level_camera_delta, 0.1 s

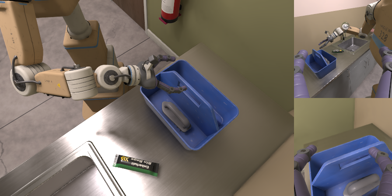R 83 511 341, 88 39 29, 26 12 -96, 96, tips 0 -56 147, 0 56 148. L -97 272 894, -12 7 -99, -99 6 12, 126, tips 0 75 146, 0 -74 147. Camera 793, -3 90 44, 100 3 0

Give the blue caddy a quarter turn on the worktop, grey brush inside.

R521515501497526510490t500506500i500494499 L500500500500500500500
